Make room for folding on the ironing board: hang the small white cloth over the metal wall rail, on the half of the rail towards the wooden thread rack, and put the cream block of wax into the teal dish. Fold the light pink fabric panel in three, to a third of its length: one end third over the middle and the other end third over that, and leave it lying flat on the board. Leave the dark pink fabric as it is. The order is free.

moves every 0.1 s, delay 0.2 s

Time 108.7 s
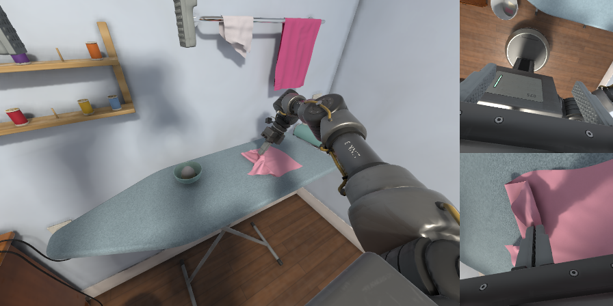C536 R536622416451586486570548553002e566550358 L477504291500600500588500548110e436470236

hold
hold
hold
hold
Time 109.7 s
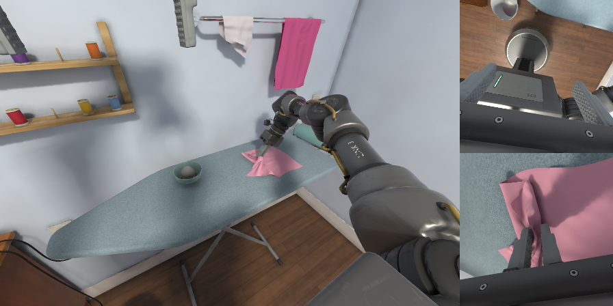C536 R536622416453587488571546554015e568548357 L477504291500600500588500548110e436469236

R499484491501502496500
R492491483503503491507
R485494476505504487500
R481494471506504484504
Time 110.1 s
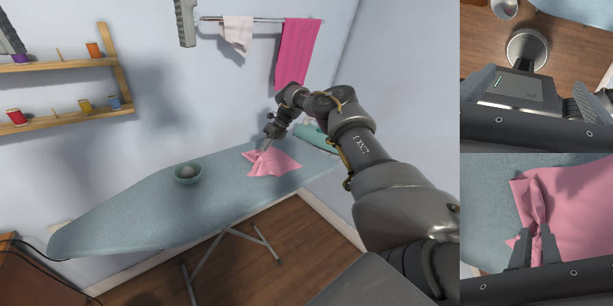C536 R537615414456589490574542553021e574542355 L477504291500600500588500548110e436470236

R479494469506504484500
R479495469506504484503e500483496
R479496471506504485500e491482498
R482497473505504487500e483481500
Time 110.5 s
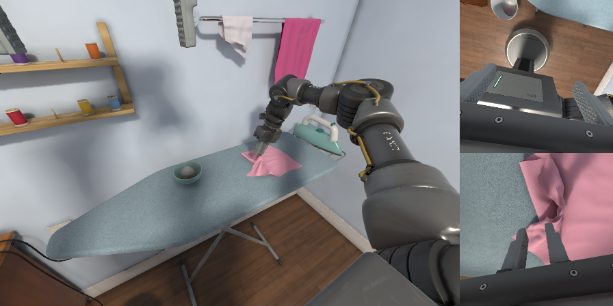C536 R531613404474596498583523551026e581538353 L477504291500600500588500548110e436470236

R487497479503504490500e482484500
R491498486502503493500e485488500
R496499493e491494500
R499500498500500499500
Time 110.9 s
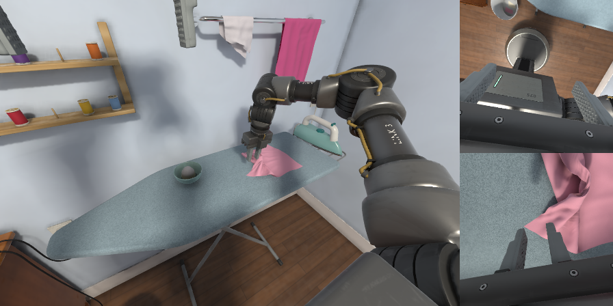C536 R523611393494600507588502547029e575529352 L477504291500600500588500548110e436470236

hold
hold
hold
hold
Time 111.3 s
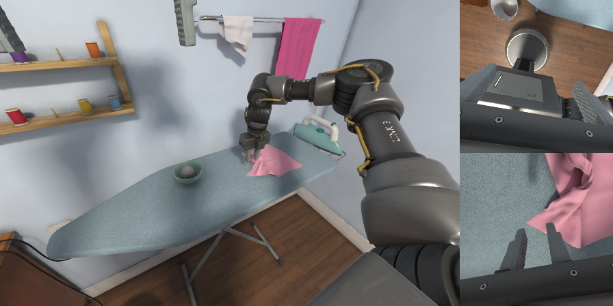C536 R522611392496600508589500546029e574529352 L477504291500600500588500548110e436470236

R499500499
R498500499
hold
hold
hold
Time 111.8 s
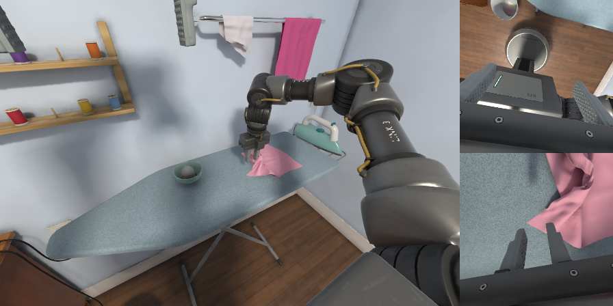C536 R522611391496600508589500546029e574529352 L477504291500600500588500548110e436470236

R498511497499504499500
R496523494498508499500
R495531493497510499500
R495531493497510499500
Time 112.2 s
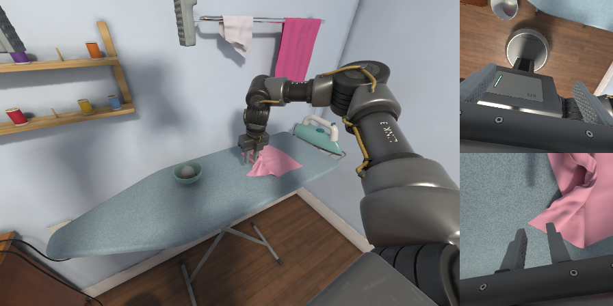C536 R521614391497600507590500543029e573529353 L477504291500600500588500548110e436470237

R496525494497508499500
R498518496499505499500
R499512498
R500510499500500500500
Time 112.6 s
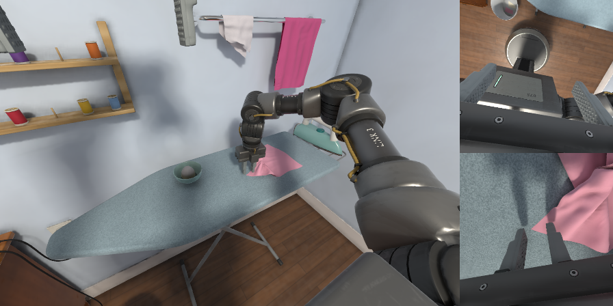C536 R520626388499600503595500531029e570537355 L477504291500600500588500548110e436470236

R500506500
hold
R500503500500500500495
hold
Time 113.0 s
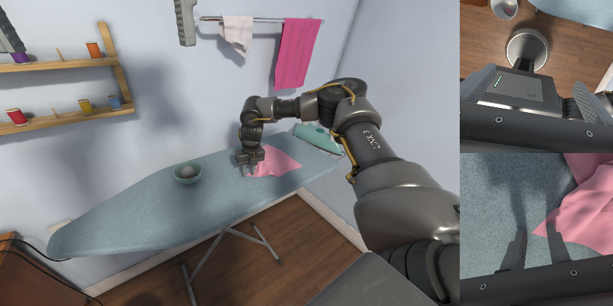C536 R519628388499600503595500531029e569539356 L477504291500600500588500548110e436470237

hold
hold
R499503500500500501494
hold
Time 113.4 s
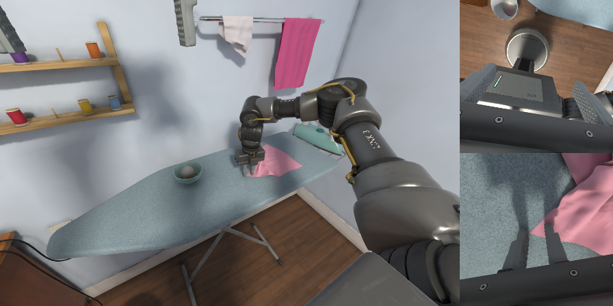C536 R520628388499600504595499531024e569539356 L477504291500600500588500548110e436470237

hold
R499503500
R499503500499500501491
R499503500499500501491
R499503500500500500503
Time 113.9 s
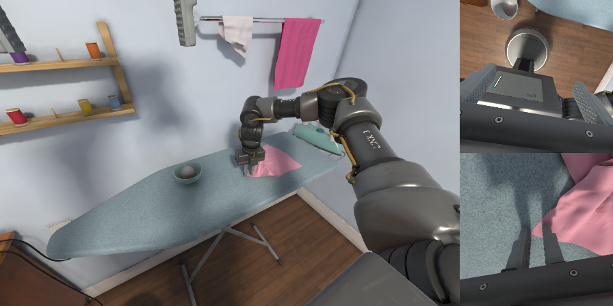C536 R520628388499600504595500531011e569539356 L477504291500600500588500548110e436470237

hold
R500503500500500500494
R500503501500500501494
hold
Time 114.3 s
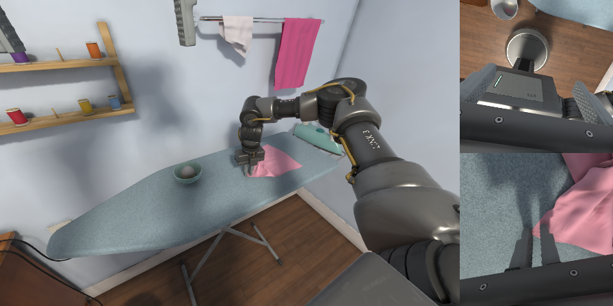C536 R520628388500600503595499530012e569539356 L477504291500600500588500548110e436470237

R500503500500500501506
R500503500500500500495
hold
hold
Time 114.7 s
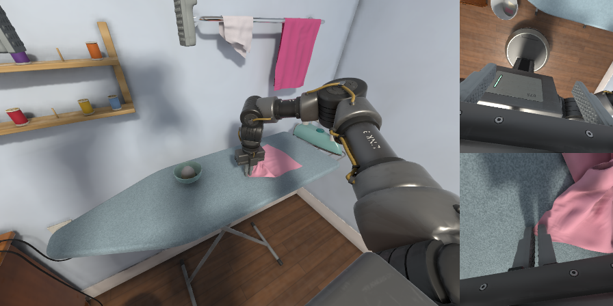C536 R519628388499600504595500530007e569539356 L477504291500600500588500548110e436470237

hold
hold
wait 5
R503496498499501501500
R507488495499503503500
